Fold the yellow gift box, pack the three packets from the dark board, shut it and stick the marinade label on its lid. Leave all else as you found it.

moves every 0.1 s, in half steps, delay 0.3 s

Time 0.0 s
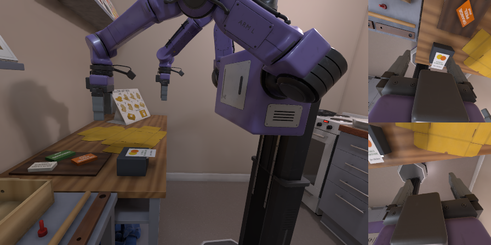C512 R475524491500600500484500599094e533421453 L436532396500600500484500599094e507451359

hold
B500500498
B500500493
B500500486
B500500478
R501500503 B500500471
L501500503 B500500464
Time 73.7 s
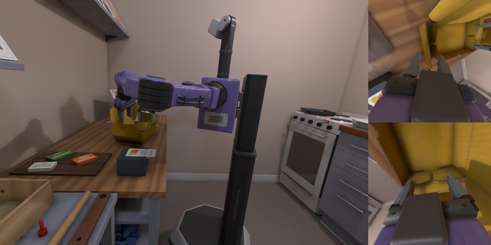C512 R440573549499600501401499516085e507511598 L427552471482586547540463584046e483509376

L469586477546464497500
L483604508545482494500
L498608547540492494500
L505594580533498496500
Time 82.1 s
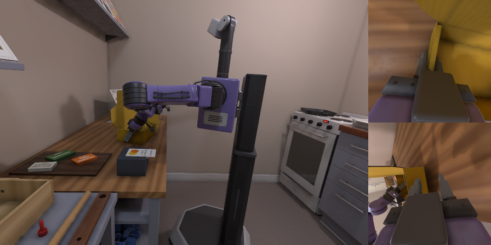C512 R437575578443560444512573567045e547520622 L424587494449585509516500599017e459514410

R489480424517496497500 L492514498
R492476432530496492500
R489478433544498492500
R488486435553498490500
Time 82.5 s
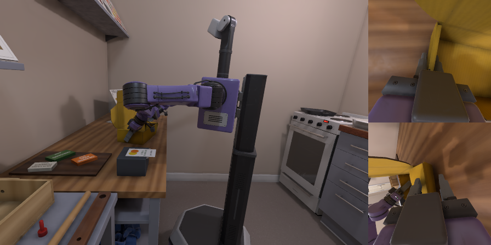C512 R434575562442560444511574567046e541519620 L424587494449585509516500599017e459514410

R486494440557500491500e418430457
R489508457560500490500e421446452
R491520476560500490500e425456447
R493532490557500491500
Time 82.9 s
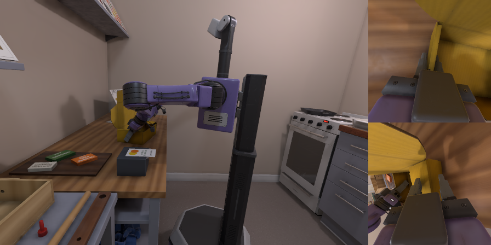C512 R433572550447576462513552584045e529507615 L424587494449585509516500599017e459514410

R495542497555500491500
R496550503548500492500
R497554505544500492500
R499552513529500494500
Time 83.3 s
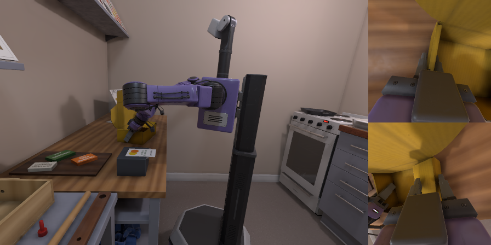C512 R432576547450586490515520597045e517500606 L424587494449585509516500599017e459514410

R499546515
R500532513
hold
hold
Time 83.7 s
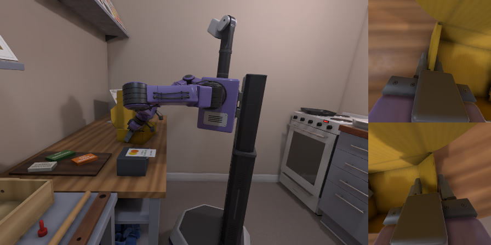C512 R432584549454588507516500599046e510499599 L424587494449586509516500599017e459514410

hold
hold
R497502512501500507465e508508511
R495500515502500514500
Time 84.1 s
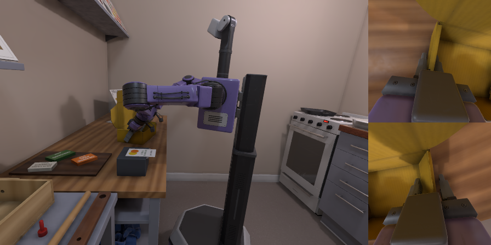C512 R433586549453588507516500599046e509500599 L424587494449585509516500599017e459514410

R494506517
R496514505
R496522503
R496530503
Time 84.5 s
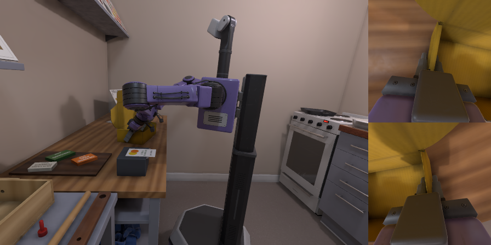C512 R433586551450586508516501599015e511501601 L424587494449586509516500599017e459514410

R496532503
hold
R497522501501498503500
R497514501
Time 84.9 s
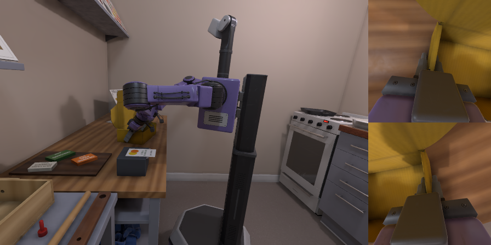C512 R433586551449585509517500599014e511501601 L424587494449585509516500599017e459514410

R497512501
hold
R496520500
R496528500
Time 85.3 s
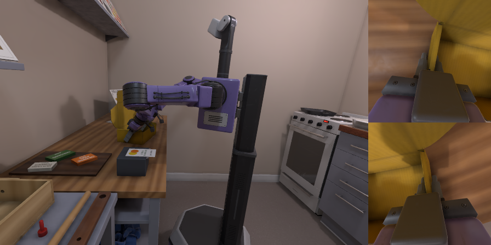C512 R433586551449585509517500599014e511501601 L424587494449586509516500599017e459514410

R496534500
R496540500
hold
R497540501
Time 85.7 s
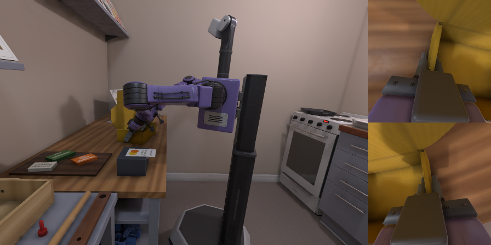C512 R433586551448585509517500599014e510501601 L424587494449585508516500599017e459514410

hold
hold
hold
hold
